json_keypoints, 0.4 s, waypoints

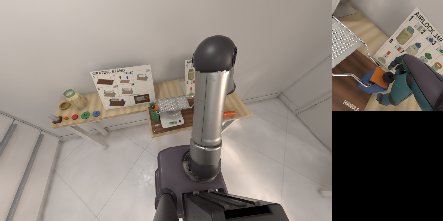R 493 -168 149, 0 0 -100, 98 21 0, 47, tips 15 4 123, 15 89 124, 7 44 74, -10 40 66, -21 39 59. Base. Camera 11 146 778, 53 -5 -84, -10 -99 0
{"arm": {"points": [492.6, -167.4, 268.5, 459.7, -174.6, 148.6, 525.3, -160.6, 148.5], "thumb": [14.7, 4.4, 123.5], "index": [15.0, 89.4, 124.2], "middle": [6.5, 43.6, 73.9], "ring": [-10.0, 40.5, 65.8], "little": [-21.4, 38.8, 59.3]}, "base": [0.0, 0.0, 0.000]}

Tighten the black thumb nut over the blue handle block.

{"arm": {"points": [477.1, -169.8, 285.9, 444.1, -177.3, 166.0, 509.6, -162.7, 165.9], "thumb": [14.7, 4.3, 123.5], "index": [15.1, 89.3, 124.2], "middle": [6.5, 43.7, 74.0], "ring": [-10.1, 40.5, 66.1], "little": [-21.2, 38.8, 59.3]}}
